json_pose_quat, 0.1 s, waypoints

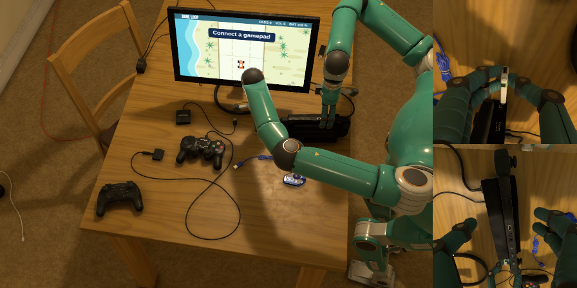R 381 -35 888, 0 1 -100, -29 96 1, 78, tips 0 -48 146, 12 47 146, -12 47 146. L 579 16 788, -16 1 -99, 36 -93 -7, 2, tips 0 10 144, 12 -10 146, -12 -10 146. Base. Camera 293 927 2097, 26 -50 -83, -92 -38 -6
{"right": {"position": [0.381, -0.035, 0.888], "rotation": [0.002, -0.147, 0.989, 0.005], "gripper": 0.078, "thumb": [0.000, -0.048, 0.146], "index": [0.012, 0.047, 0.146], "middle": [-0.012, 0.047, 0.146]}, "left": {"position": [0.579, 0.016, 0.788], "rotation": [0.022, -0.979, -0.186, 0.079], "gripper": 0.002, "thumb": [0.000, 0.010, 0.144], "index": [0.012, -0.010, 0.146], "middle": [-0.012, -0.010, 0.146]}, "base": [0.000, 0.000, 0.000]}

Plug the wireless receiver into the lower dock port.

{"right": {"position": [0.381, -0.041, 0.886], "rotation": [0.000, -0.178, 0.984, 0.000], "gripper": 0.077}, "left": {"position": [0.579, 0.017, 0.784], "rotation": [0.021, -0.979, -0.186, 0.079], "gripper": 0.000, "thumb": [0.000, -0.018, 0.127], "index": [0.012, 0.014, 0.133], "middle": [-0.012, 0.013, 0.134]}, "base": [0.000, 0.000, 0.001]}
